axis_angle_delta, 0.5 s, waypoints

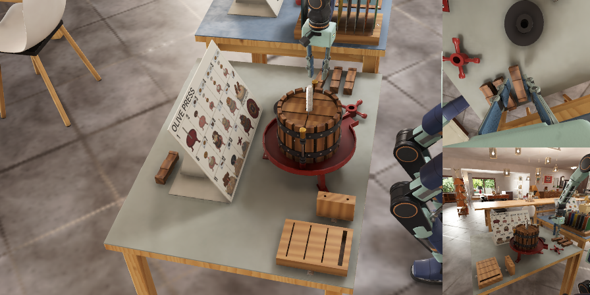R 481 -54 75, 0 0 -100, 99 -16 0, 33. Base. Camera 270 1527 1274, 25 -68 -69, -96 -26 -9

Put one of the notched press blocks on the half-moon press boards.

position: 0.0 0.0 -4.1; rotation: 0.06 -0.01 1.00 0.2; gripper: 3.4
base: 0.0 0.0 0.0
